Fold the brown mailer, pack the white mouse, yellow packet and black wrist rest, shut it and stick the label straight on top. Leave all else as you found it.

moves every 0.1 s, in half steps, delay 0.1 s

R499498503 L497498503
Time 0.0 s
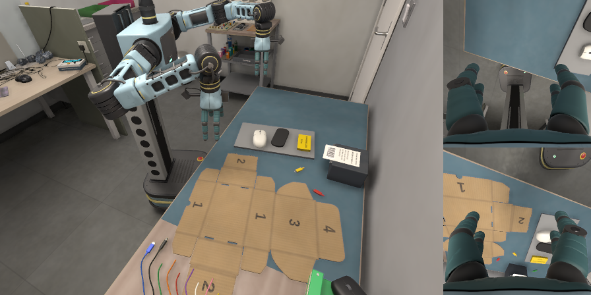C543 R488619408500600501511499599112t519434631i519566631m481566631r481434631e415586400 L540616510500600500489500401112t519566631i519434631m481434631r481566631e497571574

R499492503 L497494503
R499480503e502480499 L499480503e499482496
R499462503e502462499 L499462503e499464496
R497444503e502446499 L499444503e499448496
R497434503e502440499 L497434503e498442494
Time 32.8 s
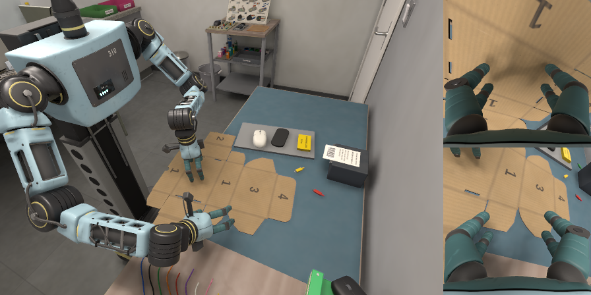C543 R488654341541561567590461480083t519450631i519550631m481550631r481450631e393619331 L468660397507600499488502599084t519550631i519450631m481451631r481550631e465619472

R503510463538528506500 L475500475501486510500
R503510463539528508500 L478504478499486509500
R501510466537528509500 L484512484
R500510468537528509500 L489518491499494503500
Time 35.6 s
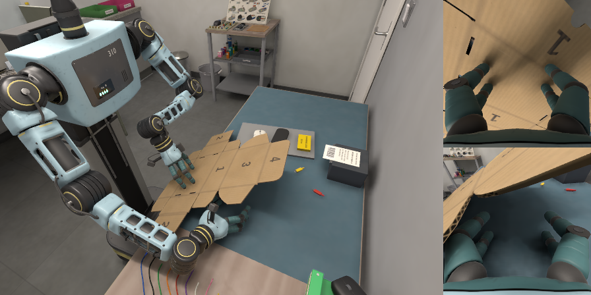C543 R501660355555526580582500443083t519450631i519550631m481550631r481450631e406622344 L461664392544587478485531594084t519550631i519450631m481450631r481550631e460624476

L508504499513498525500
L510504497521498537500
L511504496522498541500
L511504496527498544500m500501500
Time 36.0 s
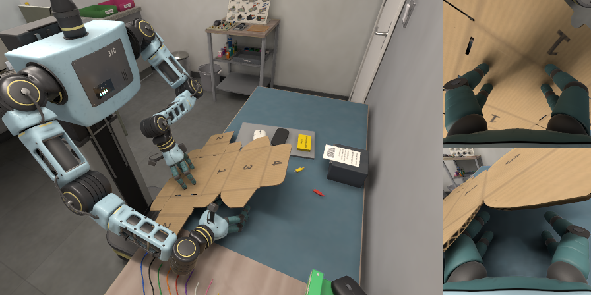C543 R501660355555526580582500443083t519451631i519550631m481550631r481450631e406622344 L462664391535592484481524595084t519550631i519450631m481449631r481550631e460623474

L511506496529498543500
Rt500498500 L511510496531498544500r500499500
R501496502 L511512496531500543500m500501502
R498496507499496503500t501497500 L512514498525512532500
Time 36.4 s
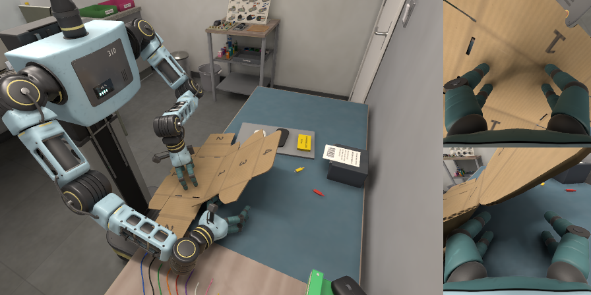C543 R501660355555525580582499443082t518452631i519550631m481550631r481450631e406622344 L463663391512599496478507597084t519550631i519450631m481450630r481551632e461621468

R494494513499490503500t501497500 L514512498516524518500
R490494516499486503500t501497500 L515510499511534507500
R490496514501486502500 L514510498507538502500m500497501
R490498514501484502500 L516510497507542502500
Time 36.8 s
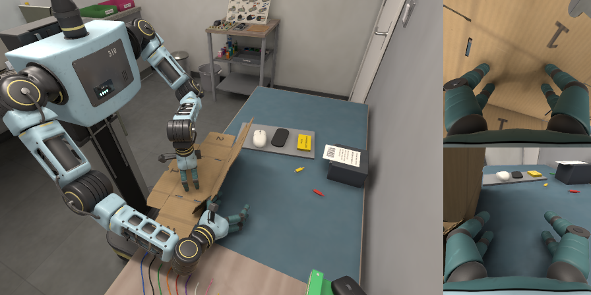C543 R500659355551526582585500447083t519450631i519550631m481550631r481450631e407621344 L465663390500600504488496599084t519550631i519450631m481454631r481550632e462619463

R490498514500486500500t500498499 L515510495504542501500m500493501
R493498511498490501500 L515512495503542501500m500491500
L515514495501540502500m500488500
L515516495497540503500m500485499
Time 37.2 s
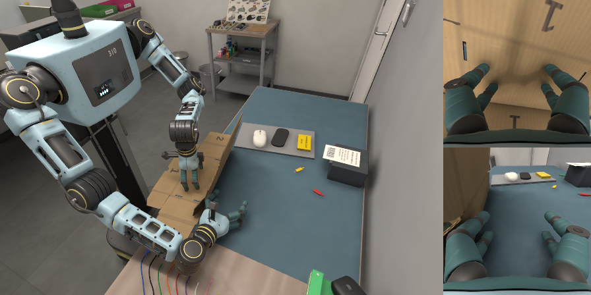C543 R499659358544525586589500454083t519450631i519550631m481550631r481450631e410619343 L468663389502600504511496599084t519550631i519450631m481459632r481550632e465616463

R497500503500498500500 L515518493493536504500m500482499
R494496508499492496500 L509518495495526504500m500480498
R487492513498486492500 Lm500478498
R484486516497480490500t499499500 Lm500481497r500499500
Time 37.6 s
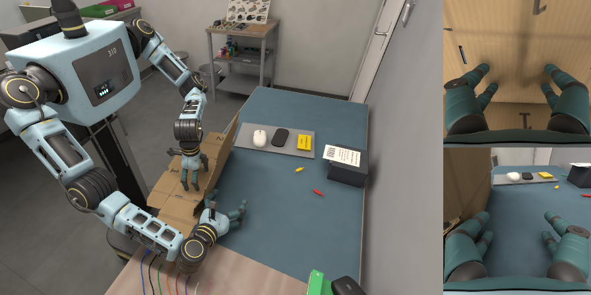C543 R498659358542525587590499457084t519450631i519550631m481550631r481450631e411618343 L470664388500600499531501595084t519550631i519450631m481455632r481551631e467615465

R483484518496478489500 Lm500499499
R483484518495478485500 L501512504497502490500m500508500r500497500
R485484518493480477500 L499510504494502481500t499498501m500510501
R486482515491482473500 L497508503491502473500m500507501r500496500
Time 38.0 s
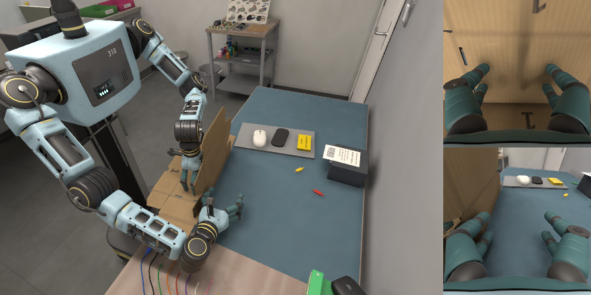C543 R496657361533524591594492467083t518451631i519550631m481550631r481450631e413617343 L470664388501600499533500594085t519551631i519450631m481443630r481552631e467615464

R485484513491484471500t501497499 L497508503491502473500r500499500
R485484513491484471500 L499510503493502479500
R485486513490486470500 L501512502495502485500t498498500
R483486512492488469500t500496499e479510494 L499512504494500481500t498498501r500501500
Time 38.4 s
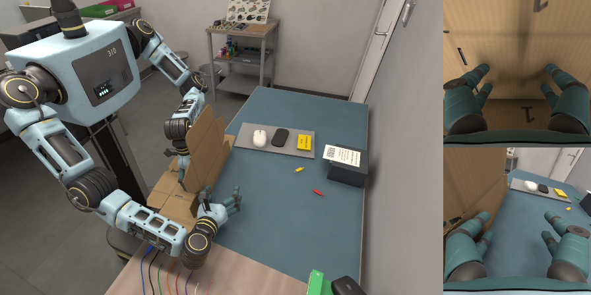C543 R494654363528524593594476478082t518451631i519550631m481550631r481450631e412618343 L469663388514599495533500594085t519551631i519450631m481449631r481549631e467616466

R482488510491490467500e473514494 L499512504491500473500
R480488511491492467500 L497512505489500466500t499498501
R480488511491492465500t500494499 L497512503488500462500t499498501i500501501
R480488509491492465500 L497514503487500460500
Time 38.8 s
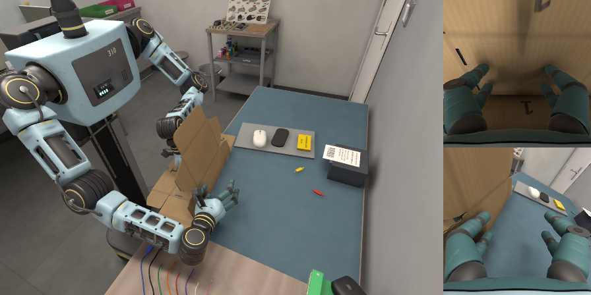C543 R491651365527524593590458485081t518452631i519550631m481550631r481450631e408620342 L469662388525596490533501594085t518550631i519449630m481449631r481550631e467616468

R482490508489494468500t501493499 L497514503487500460500
R485496505493496477500t501492499 L497516503489500459500t501498500
R489500504496498487500 L499516503489500459500i500501502
R487500504497500484500t500491499 L499518503489500459500t501497500e496504499
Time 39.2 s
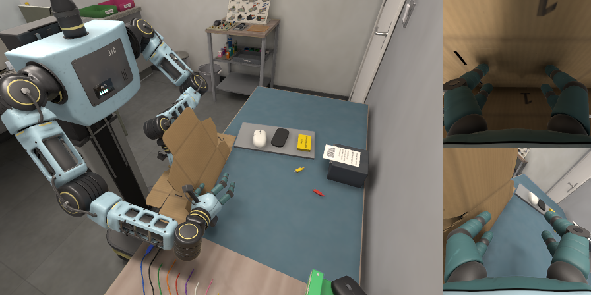C543 R489649366528525593581442492081t519453631i519550631m481550631r481450631e404623342 L468661388545588482534502594085t517551631i519449630m481449631r481550631e466618470

R479498507494500475500t500490499 L499518503491498459500i500502502
R475494508489500466500 L497514503487500460500t501497501i500501500
R475494508488498464500t500495499 L497514505489500459500
R482496504491498473500 L499514503489500459500t502497501
